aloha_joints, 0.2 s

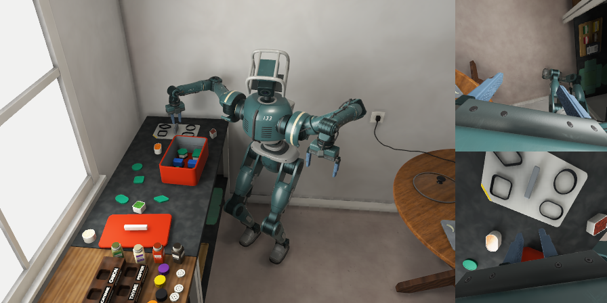R joints 92 128 -84 114 -91 98 -80, 152 -584 148, -2 -4 -100, -91 42 0, 33. L joints 6 128 5 91 129 -99 4, 345 468 367, 0 0 -100, 0 -100 0, 110. Torso joints 346. Base. Camera 1560 914 1351, -64 -50 -58, -60 80 -2
[0.101, 2.242, 0.079, 1.585, 2.250, -1.724, 0.062, 1.00, 1.601, 2.241, -1.468, 1.995, -1.580, 1.705, -1.391, 0.30, 0.346, 0.000, 0.000, 0.000]

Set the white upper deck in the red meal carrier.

[0.102, 2.237, 0.081, 1.590, 2.245, -1.723, 0.066, 1.00, 1.622, 2.286, -1.515, 1.845, -1.603, 1.680, -1.340, 0.30, 0.349, 0.000, 0.000, 0.000]
